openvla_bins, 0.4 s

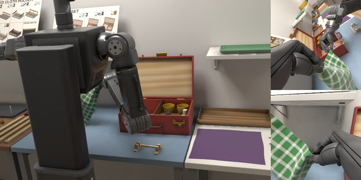R -194 -9 1597, -53 57 62, 29 -57 77, 0, tips 12 33 105, 20 38 104, 6 40 106, -8 36 47, -18 35 43. L -331 -116 1598, 26 93 27, -96 22 16, 0, tips 12 -33 105, 21 -38 104, 5 -42 106, -9 -36 47, -18 -35 43. Base. Camera 1468, -8 -95 -29

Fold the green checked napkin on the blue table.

140 97 111 149 142 85 0 128 128 128 128 128 128 128 128 128 128 128 128 128 128 128 107 143 142 132 150 138 0 128 128 128 128 128 128 128 128 128 128 128 128 128 128 128 128 128 128
